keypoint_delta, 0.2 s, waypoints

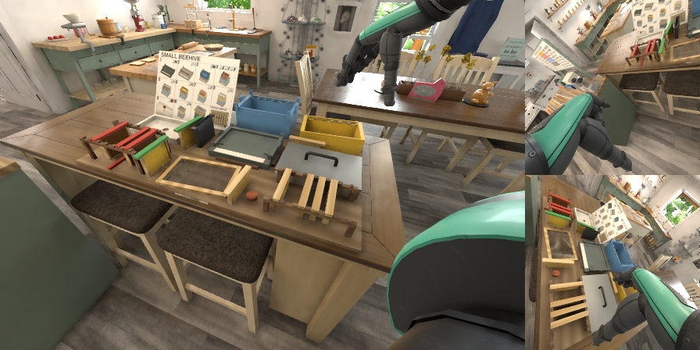R 195 134 408, 1 100 -1, -46 1 89, 96, tips 15 -12 123, 21 106 124, 4 106 125, -13 107 122, -28 104 102. L -513 128 42, 0 100 1, 45 0 -89, 72, tips 15 12 123, 16 -106 124, 6 -44 74, -10 -41 66, -21 -39 60. Base. Head -27 39. Camera 1400, 1 66 75, 100 -2 0

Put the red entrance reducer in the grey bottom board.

R499500500t500500500 L499500500498501504502501496t500500501i500500501m500500500r500500500l500500500 B541534506
